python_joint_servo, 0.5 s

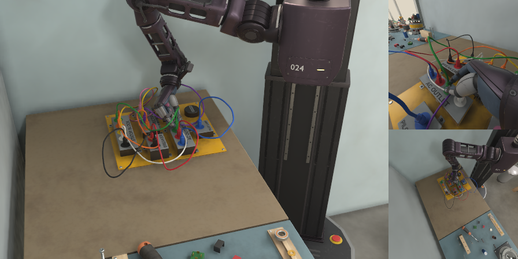R joints 152 69 98 128 -85 -72 -144, 171 -371 51, 37 53 -77, 81 -59 -2, 0, tips 16 30 105, 16 49 107, 5 38 53, -9 36 47, -18 35 43. Torso joints 643. Base. Camera 1349 -5 829, -81 -21 -55, -25 97 -1
arm.servo_j([2.658, 1.198, 1.712, 2.233, -1.490, -1.260, -2.518])
arm.gripper.move(0.000)
arm.move_thumb(0.016, 0.030, 0.105)
arm.move_index(0.016, 0.049, 0.107)
arm.move_middle(0.005, 0.038, 0.053)
arm.move_ring(-0.009, 0.036, 0.047)
arm.move_little(-0.018, 0.035, 0.043)
torso.move(0.643)
base.move(0.000, 0.000, 0.000)

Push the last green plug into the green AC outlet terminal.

arm.servo_j([2.664, 1.238, 1.705, 2.224, -1.481, -1.294, -2.574])
arm.move_thumb(0.018, 0.067, 0.084)
arm.move_index(0.022, 0.011, 0.083)
arm.move_middle(0.005, 0.037, 0.053)
arm.move_ring(-0.008, 0.036, 0.047)
